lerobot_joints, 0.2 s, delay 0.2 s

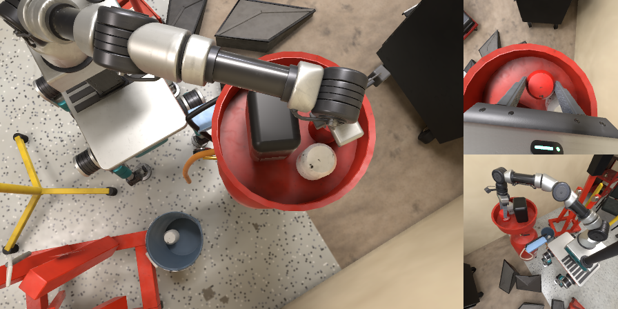R joints -25 56 32 39 -16 79 -41, 564 453 1206, 2 26 -97, 100 -10 0, 75. Torso joints 329. Camera 624 166 1963, -14 7 -99, 51 86 -1
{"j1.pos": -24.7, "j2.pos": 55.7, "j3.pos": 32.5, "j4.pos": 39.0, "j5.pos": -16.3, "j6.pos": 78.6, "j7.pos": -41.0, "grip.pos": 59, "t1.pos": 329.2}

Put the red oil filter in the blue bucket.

{"j1.pos": -25.0, "j2.pos": 52.6, "j3.pos": 32.2, "j4.pos": 40.0, "j5.pos": -16.0, "j6.pos": 78.5, "j7.pos": -38.1, "grip.pos": 41, "t1.pos": 329.3}
